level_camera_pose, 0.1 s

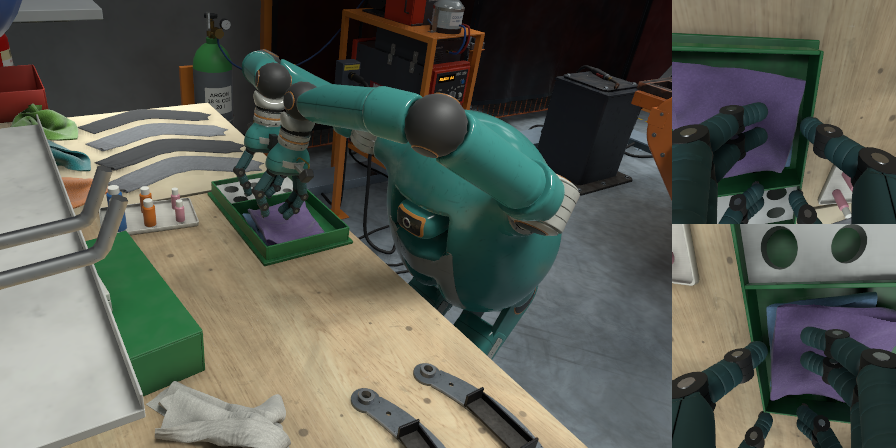R -128 566 1088, -11 98 -16, 85 17 50, 27, tips 0 -23 145, 12 22 146, -12 21 146. L -81 566 1003, -19 98 -4, -85 -19 -50, 27, tips 0 22 146, 12 -21 147, -12 -21 147. Base. Camera 654, 4 51 86, 100 -7 0
R468642522489598484585517550027t500500500i500500500m500500500 L480642501481598496415481450027t500500500i500500500m500500500 B500500500

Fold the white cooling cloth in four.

R468638522491599486585515551032t500497500i500503500m500503500 L481638499483598498415484450031t500503500i500497500m500497500
